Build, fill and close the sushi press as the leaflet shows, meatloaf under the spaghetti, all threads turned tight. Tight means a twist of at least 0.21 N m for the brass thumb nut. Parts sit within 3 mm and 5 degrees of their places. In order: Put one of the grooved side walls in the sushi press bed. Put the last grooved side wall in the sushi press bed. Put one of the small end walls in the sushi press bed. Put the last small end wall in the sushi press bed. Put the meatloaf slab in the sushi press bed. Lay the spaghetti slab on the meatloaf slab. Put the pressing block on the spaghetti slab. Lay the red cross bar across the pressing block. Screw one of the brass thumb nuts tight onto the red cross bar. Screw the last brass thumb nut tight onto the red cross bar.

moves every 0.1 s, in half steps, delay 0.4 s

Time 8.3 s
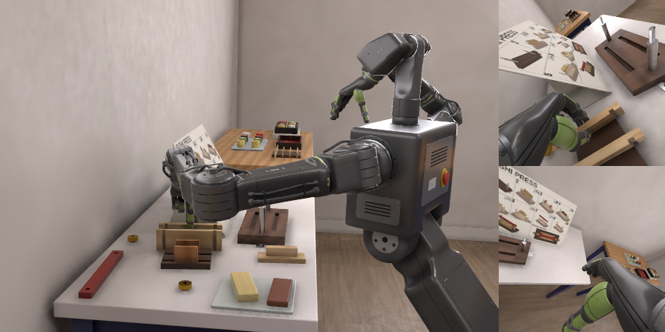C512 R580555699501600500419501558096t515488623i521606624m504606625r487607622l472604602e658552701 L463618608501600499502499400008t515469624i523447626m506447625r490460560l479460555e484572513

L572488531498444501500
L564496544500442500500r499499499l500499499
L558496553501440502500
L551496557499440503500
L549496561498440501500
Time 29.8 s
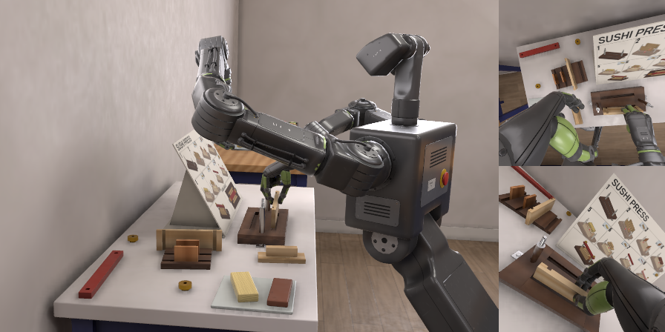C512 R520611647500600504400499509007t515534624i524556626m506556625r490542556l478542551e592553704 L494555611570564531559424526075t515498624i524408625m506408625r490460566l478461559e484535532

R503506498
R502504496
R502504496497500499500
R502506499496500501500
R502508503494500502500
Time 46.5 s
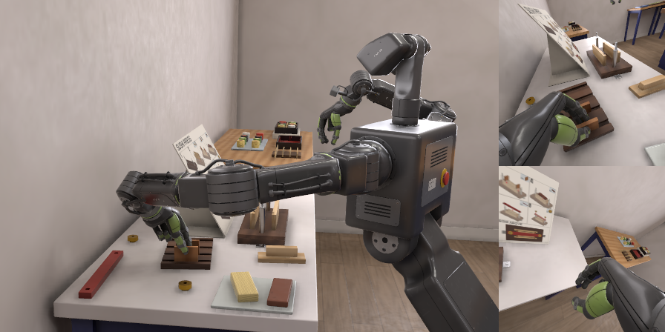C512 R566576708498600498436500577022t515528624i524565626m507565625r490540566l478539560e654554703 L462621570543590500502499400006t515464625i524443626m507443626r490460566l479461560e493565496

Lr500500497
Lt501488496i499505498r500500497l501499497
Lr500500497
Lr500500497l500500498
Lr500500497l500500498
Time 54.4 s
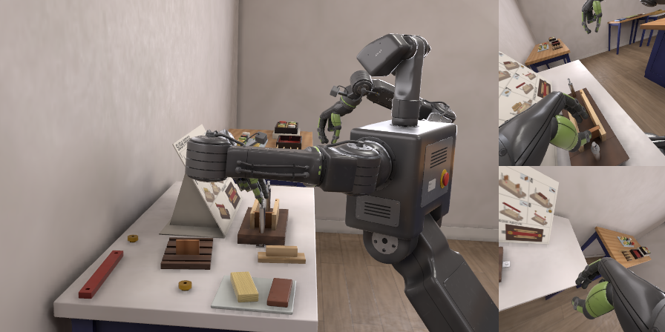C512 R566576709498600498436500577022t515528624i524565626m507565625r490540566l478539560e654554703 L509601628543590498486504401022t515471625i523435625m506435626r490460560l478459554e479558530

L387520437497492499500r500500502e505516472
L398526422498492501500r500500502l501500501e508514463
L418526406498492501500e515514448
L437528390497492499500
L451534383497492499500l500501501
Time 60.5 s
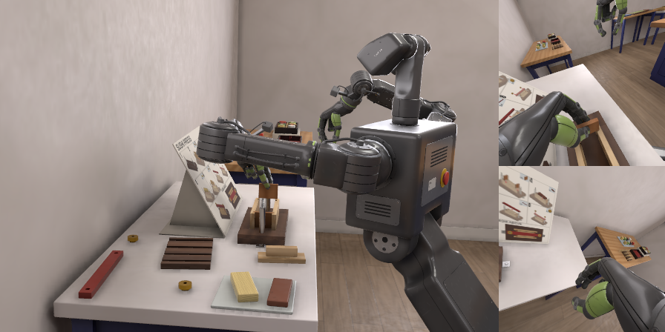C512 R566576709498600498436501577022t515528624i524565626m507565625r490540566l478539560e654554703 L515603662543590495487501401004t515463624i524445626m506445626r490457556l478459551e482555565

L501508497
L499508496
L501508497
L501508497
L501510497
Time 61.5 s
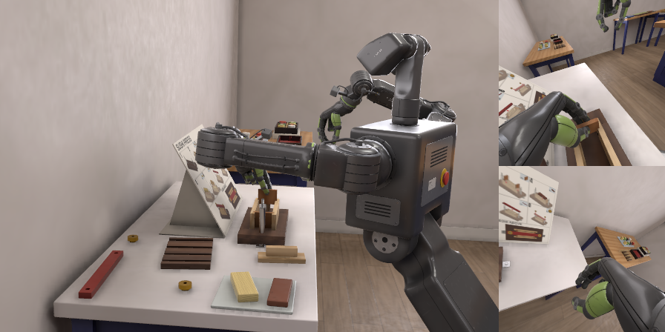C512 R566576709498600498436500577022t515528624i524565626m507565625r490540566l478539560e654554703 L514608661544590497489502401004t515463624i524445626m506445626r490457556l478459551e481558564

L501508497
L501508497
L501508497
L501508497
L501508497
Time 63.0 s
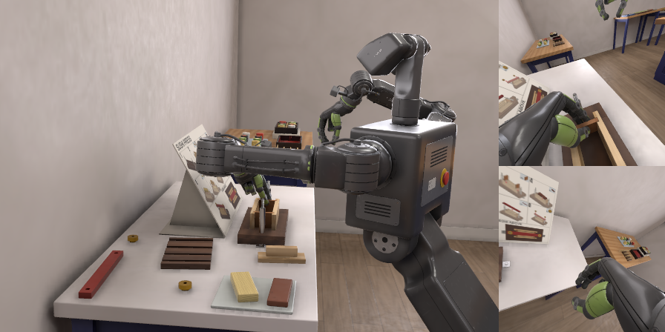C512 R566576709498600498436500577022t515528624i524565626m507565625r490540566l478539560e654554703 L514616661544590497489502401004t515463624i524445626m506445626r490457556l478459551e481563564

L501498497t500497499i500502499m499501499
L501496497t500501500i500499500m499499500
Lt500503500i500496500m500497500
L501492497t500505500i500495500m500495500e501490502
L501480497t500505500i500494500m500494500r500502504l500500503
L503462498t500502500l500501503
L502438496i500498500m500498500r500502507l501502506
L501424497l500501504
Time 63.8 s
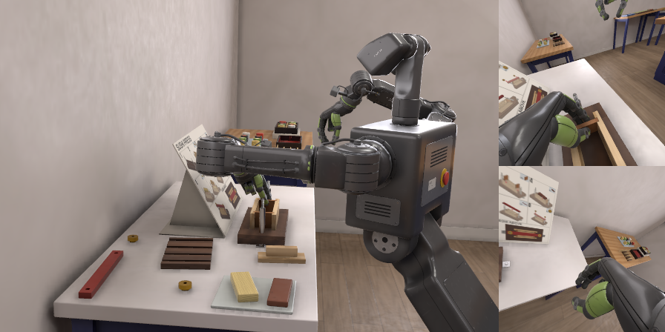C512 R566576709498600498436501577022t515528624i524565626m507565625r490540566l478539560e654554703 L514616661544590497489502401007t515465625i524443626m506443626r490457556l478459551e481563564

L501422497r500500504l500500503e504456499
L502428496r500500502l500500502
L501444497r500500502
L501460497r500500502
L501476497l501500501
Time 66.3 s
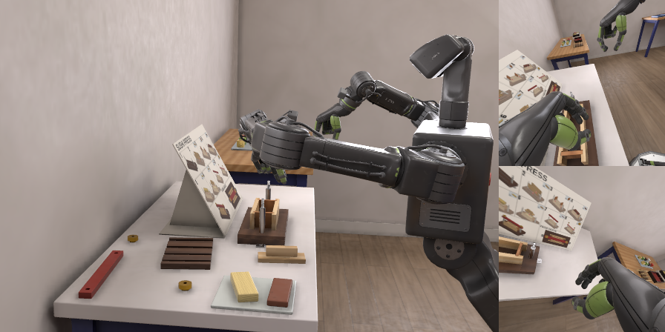C512 R562576692499600498419501558022t515528624i524565626m507565625r490540566l478539560e648554710 L524591633543590508515502401016t515469625i524437626m506437626r490459566l479460559e519550530

hold
L501490470501504502500t500506500i500494500m500494500
L501486441499512503500t500518500i500482500m500482500
L497502410498530508500t500521500i500480500m500480500
L496522391499550513500e501530448
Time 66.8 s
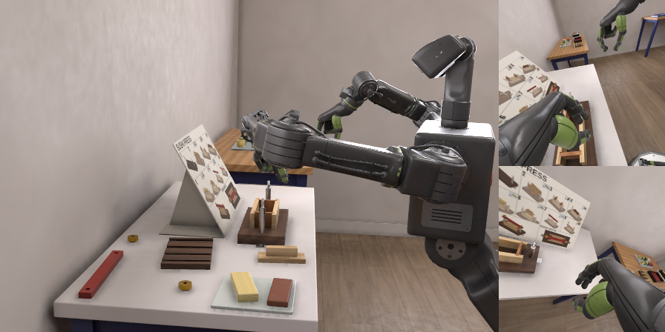C512 R563576692499600498419501558022t515528624i524565626m507565625r490540566l478539560e649554710 L525591633543590508515502401016t515469625i524437626m506437626r490459566l479460559e520549530

L495530387500562514500e503530454
L497530390500566514500e504528461
L497530390503568515500e506528462
L499530389506568515500e507522464
L499530389507568514500e511518459
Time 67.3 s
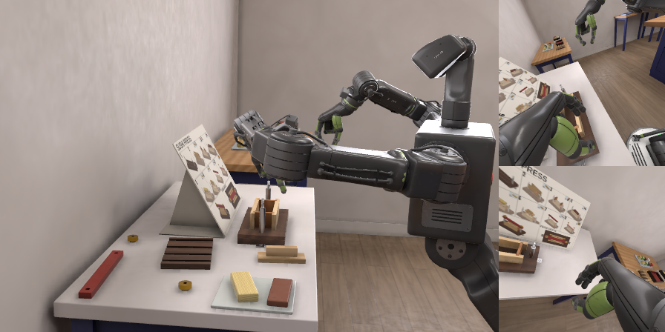C512 R563576692499600498419500558022t515528624i524565626m507565625r490540566l478539560e649554710 L524593613537593497488502401057t515489625i524417626m506417626r490459566l479460559e520553519

L500530386506568513500e512516460
L499530385508568512500e516514455
L499532385510568510500e519516450
L497530386513568508500e523514448
L497530386515568507500
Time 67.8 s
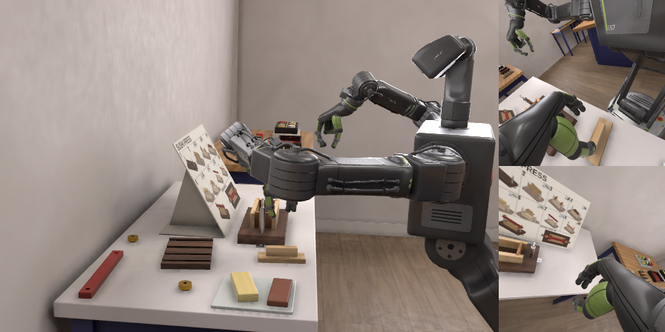C512 R563576692499600497419500558022t515528624i524565626m507565625r490540566l478539560e649555710 L521602583517597485431501427059t515491625i524416626m506416626r490459566l479460559e522560507

L496530384513568505500
L496532384512566504500
L496532389509552503500
L495532401506534501500
L498538436502518499500e526504467
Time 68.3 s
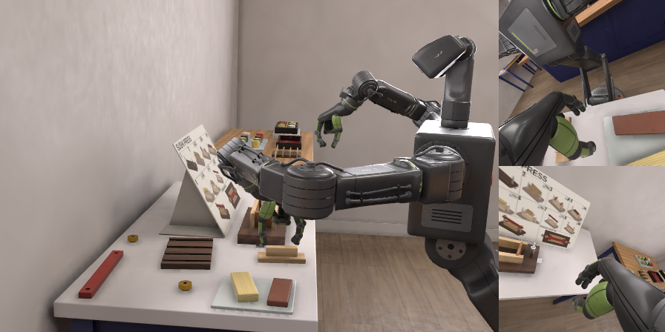C512 R563576692499600498419500558022t515528624i524565626m507565625r490540566l478539560e649554710 L519610552501600492402500482059t515491625i524416626m506416626r490459566l479460559e528564492

L498542472
L500526493
hold
L503500501
hold
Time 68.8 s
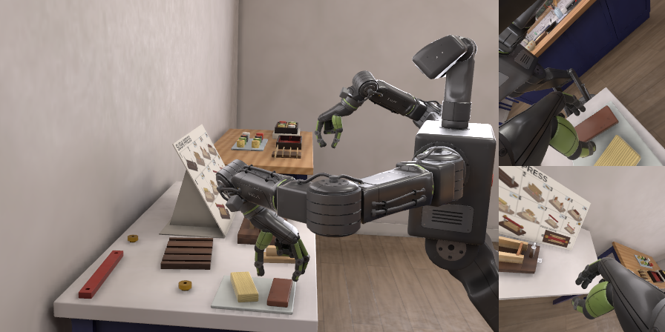C512 R563576692499600498419500558022t515528624i524565626m507565625r490540566l478539560e649555710 L518620529499600500401499517059t515491625i524416626m506416626r490459566l479460559e537567478

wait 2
L504506499t500494500i500504500m500505500
L507514500
L507518500i500504500m500505500
L504516499t500496500i500505500m500506500
L503510498500502500500t500496500i500506500
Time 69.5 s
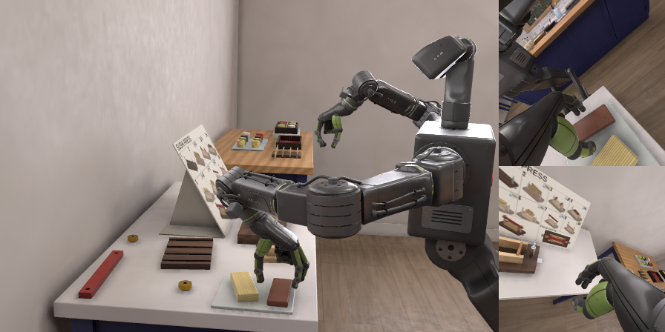C512 R563576692499600498419500558022t515528624i524565626m507565625r490540566l478539560e649555710 L518623529499600499401499517059t515491625i524416626m506416626r490459566l479460559e537568478

L502504499t500496500i500506500m500506500
Lt500496500i500506500m500506500
Lt500499500i500502500m500501500
Lt501495499i500503499m500502499r500500499
Lt501492499i499503499m500502499r500500497l500500497
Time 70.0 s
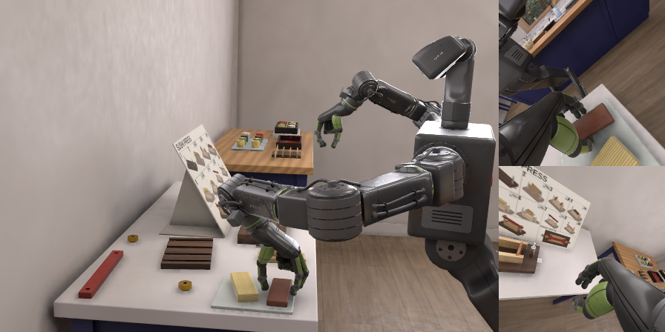C512 R563576692499600498419500558022t515528624i524565626m507565625r490540566l478539560e649555710 L519627529499600499401499517044t515483625i524424626m506424626r490459566l479460559e537569478

Lm500503499
Lt500492499i499505499m500504499r500500497
Lr500500497l501499498
Ll501499498
L503494501r500500497l500499498
L503474508500498500500
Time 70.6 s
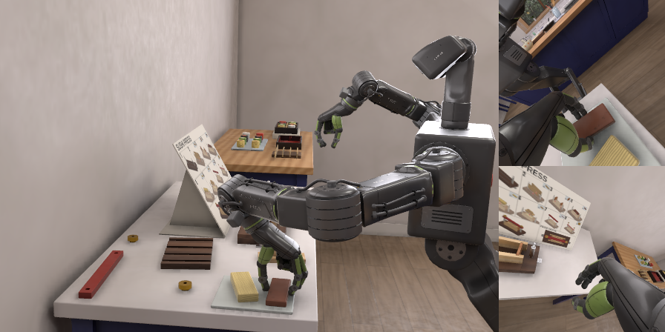C512 R563576692499600498419500558022t515528624i524565626m507565625r490540566l478539560e649555710 L518627529499600499402499517040t515482625i524427626m506427625r490459564l479460557e537569478

L503452525500494500500r500499498l500500498
L505450560500476500500
L505458589502458499500
L506468590502446499500r499499499l500499499e479490526
L505474579500440500500e489488515
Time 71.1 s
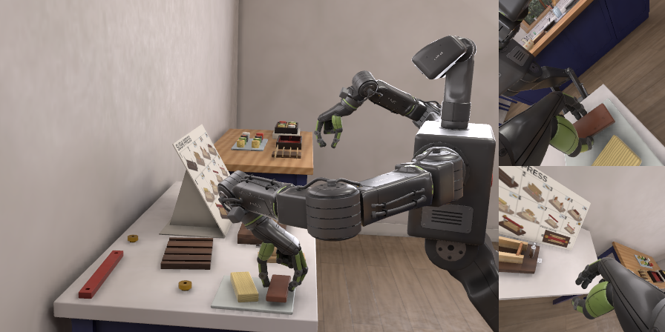C512 R563576692499600498419500558022t515528624i524565626m507565625r490540566l478539560e649555710 L519624530499600499401499516039t515482625i523427625m506427625r490459559l479459554e537569478

L505478567501440502500
L504478565503440501500
L505478567503438501500
L505478567503440501500
L505478567502440499500
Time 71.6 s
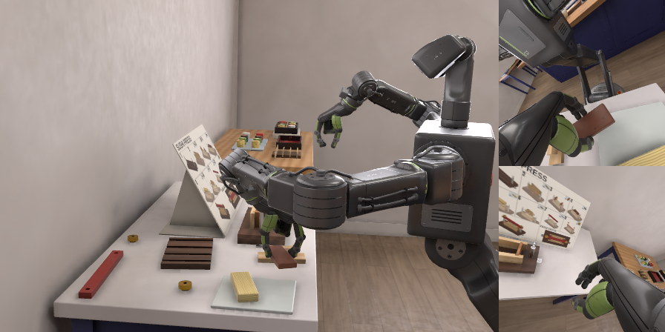C512 R563576692499600498419501558022t515528624i524565626m507565625r490540566l478539560e649554710 L520614551500600498404499473039t515482625i523427625m506427625r490458558l478458552e532566485

L505478567502440499500e496484505
L505476567501440502500e496480508
L504476565501440502500e494480509
L504478565503440501500e491478516
L503476568503440501500e487474523
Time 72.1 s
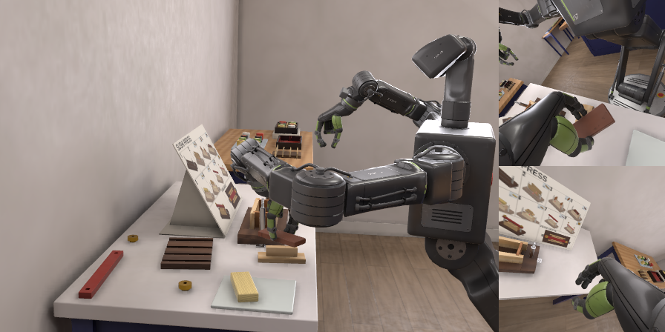C512 R563576692499600498419500558022t515528624i524565626m507565625r490540566l478539560e649554710 L521609570501600498433499426039t515482625i523427625m506427625r490458558l478458552e531565486

L503478568501440502500
L502478567500438500500
L502476567502438499500
L502476567503440501500
L501476565500440500500
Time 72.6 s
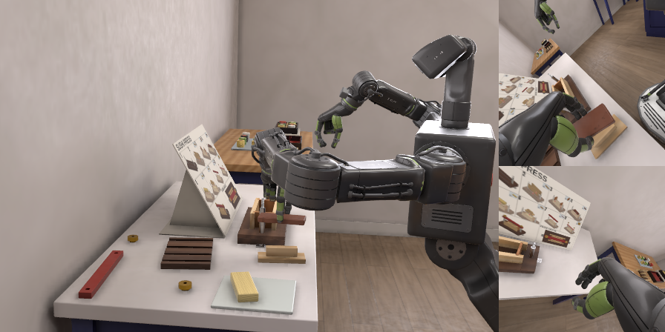C512 R563576692499600498419500558022t515528624i524565626m507565625r490540566l478539560e649555710 L522603589501600499483499401039t515482625i523427625m506427625r490458558l478458552e529559491

L498476564500440500500
L496476566500440500500e486456589
L495478567502438499500e492458598
L491476564503438501500e500460602
L488478564501440502500
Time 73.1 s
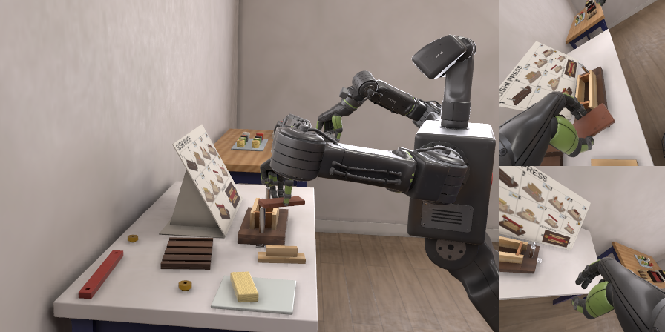C512 R563576692499600498419500558022t515528624i524565626m507565625r490540566l478539560e649554710 L523598607501600499539499408039t515482625i523427625m506427625r490458558l478458552e523550506

L484478562500440500500
L481480564502440499500
L474494569502440499500
L469516572500444500500
L475552559500460500500
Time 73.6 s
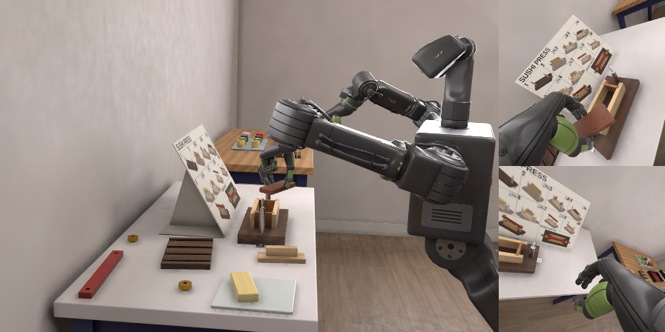C512 R563576692499600498419501558022t515528624i524565626m507565625r490540566l478539560e649554710 L520592626501600500582499443039t515482625i523427625m506427625r490458558l478458552e522539533

L484578537501478502500e506564562
L493578515501490502500e494572526
L497558499e491560508
L501530494e495536503
hold
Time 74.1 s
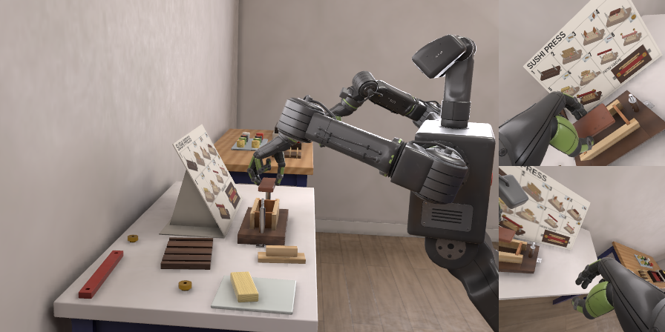C512 R563576693499600497419501558022t515528624i524565626m507565625r490540566l478539560e649554710 L514598644502600500599498487039t515482625i523427625m506427625r490458558l478458552e529541561

hold
L502496499
hold
L501502497498502501500
L502504499e501514509
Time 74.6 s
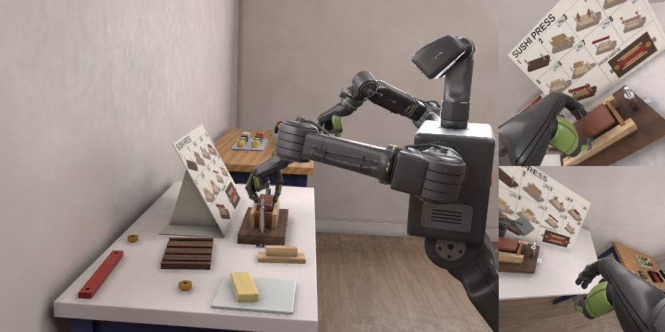C512 R563576692499600498419500558022t515528624i524565626m507565625r490540566l478539560e649554710 L513609645501600500599499489039t515482625i523427625m506427625r490458558l478458552e527553565

L502504499498502501500t500492499i501504500e500520507
L501502497e499522506
L502502496e498520501
L502504496e499516503
Le501510504
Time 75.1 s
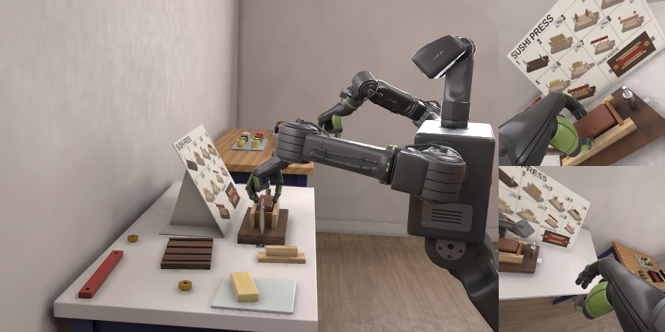C512 R563576692499600498419500558022t515528624i524565626m507565625r490540566l478539560e649554710 L513610645501600500599499488039t515482625i523427625m506427625r490458558l478458552e528554565

hold
hold
hold
L502496499t501496500i500502500m500502500
L502494499t500499500i500501500m500501500
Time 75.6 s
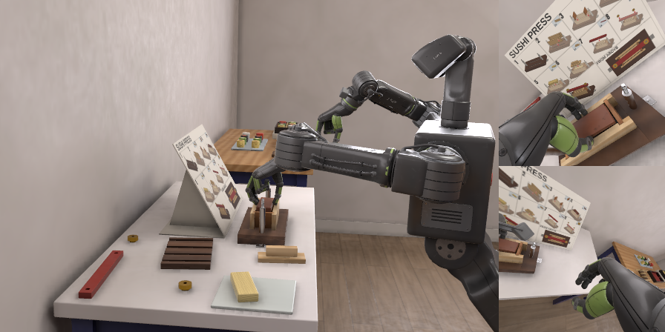C512 R563576692499600498419500558022t515528624i524565626m507565625r490540566l478539560e649554710 L513611645500600499599500488039t514482625i525427626m506427625r490458558l478458552e527559565

L501492497t500502500i500498500m500498500
L501490497t500504500i500496500m500496500
L502472496t500510499i500487499m500489499r500500502l500501501
L501454487t500508500i499489500l500502504
L495462443500498500500t500505500i499494500r501503504l500500503
L490486397500494500500t501501500i499499500m500498500r501502504l500500503e468490411
L488502373502492499500t501499500r500502504l500500503e468496393
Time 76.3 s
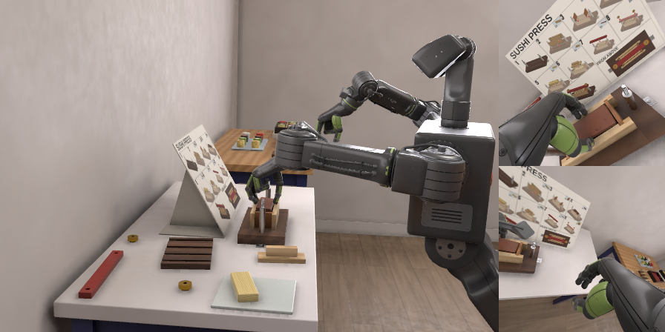C512 R563576692499600498419501558022t515528624i524565626m507565625r490540566l478539560e649554710 L513610645500600499599500488044t514484625i525425626m506425626r490458558l478458552e527558565

L488510365499490498500e474504384
L489514367499488498500r500500502e484506385
L489516367500488500500l501500501
L489516367500488500500r500499501
L489514367499488498500r500499501l501501502
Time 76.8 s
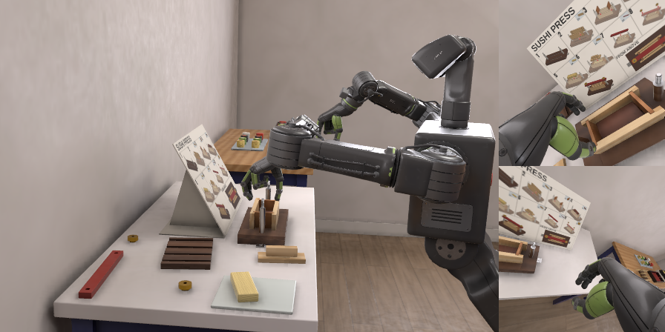C512 R563576692499600497419501558022t515528624i524565626m507565625r490540566l478539560e649554710 L511604627500600500600500491061t515491624i524415626m507415625r490460563l478460557e521555548

L487514368499490498500l500501501e526510378
L486514366500490500500e539508376
L488514365500488500500e552508377
L489516367499488498500e563512379
L487514368499488498500e573516387
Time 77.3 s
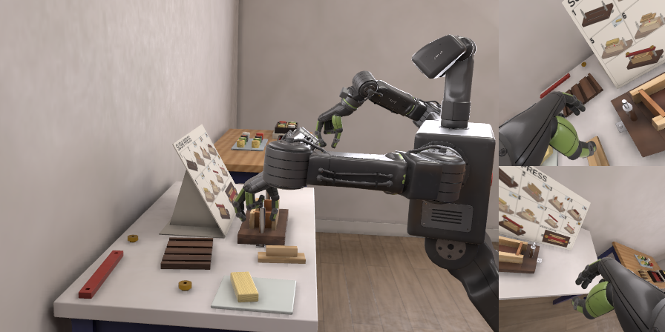C512 R563576692499600497419500558022t515528624i524565626m507565625r490540566l478539560e649554710 L507608592501600500600499502060t515491625i524415626m507415625r490460565l479460559e520558515

L488514370500490500500e586514392
L488514380500492500500e588510408
L492516399500494500500
L495526436
L498538472
